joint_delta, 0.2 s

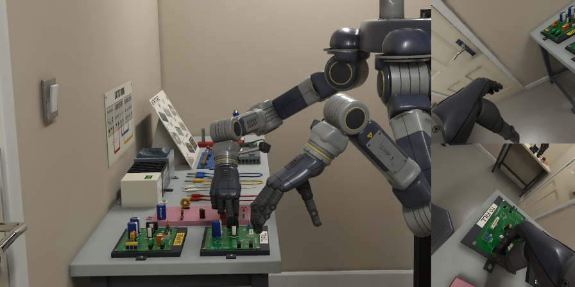R joints 35 62 -91 91 74 -63 -27, 440 -34 835, -2 -14 -99, 17 98 -14, 9, tips 14 30 124, 20 53 125, 8 54 124, -10 43 56, -22 42 51. L joints 83 37 -43 109 47 -98 -15, 401 431 956, 0 0 -100, -100 0 0, 96, tips 15 12 123, 21 -106 124, 4 -106 125, -13 -107 122, -28 -104 102. Torso joints 573. Base. Camera 692 1740 1339, -12 -98 -17, -99 13 -3

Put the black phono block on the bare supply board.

R501506501503504498502505t500497500i499503500m501503500r500500500l500500500 L500500500500500500500500 B500500500
